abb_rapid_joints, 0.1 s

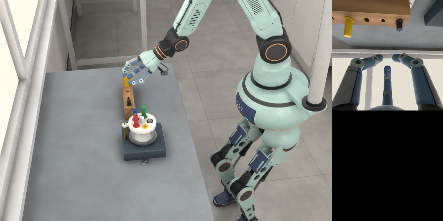R joints 24 19 131 -23 -31 -45, 505 -192 182, 77 -17 -61, 48 79 39, 25, tips 0 -21 147, 18 11 147, -18 10 146. Torso joints 273. Base. Camera 866 1035 1109, -30 -69 -66, -92 39 0
MoveAbsJ [24.4,18.7,130.8,-22.9,-30.9,-45.3], vmax, fine, tool0;
g_MoveTo 25.3;
Set_thumb [0.0,-20.6,146.9];
Set_index [18.3,10.6,147.0];
Set_middle [-17.5,10.1,146.3];
Set_torso [273.3];
Set_base [0.0,0.0,0.0];

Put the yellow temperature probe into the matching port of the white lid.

MoveAbsJ [28.9,21.8,129.7,-19.4,-33.1,-47.1], vmax, fine, tool0;
Set_index [17.9,10.5,146.5];
Set_middle [-17.7,10.3,146.4];
Set_base [0.0,0.2,0.0];
